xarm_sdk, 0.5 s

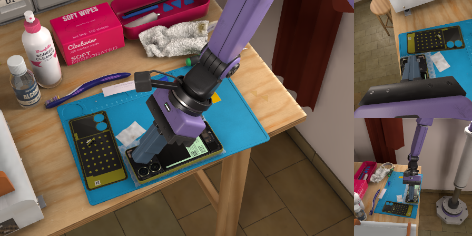R 591 11 31, 47 45 -76, 67 -74 -3, 0. Camera 382 433 730, 20 -58 -79, -95 -30 -2
arm.set_servo_cartesian([590.5, 10.9, 31.5, -177.7, -40.4, 40.4])
arm.set_gripper_position(0)

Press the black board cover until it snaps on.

arm.set_servo_cartesian([590.6, 11.1, 26.6, -178.0, -39.4, 40.6])
arm.set_gripper_position(3)
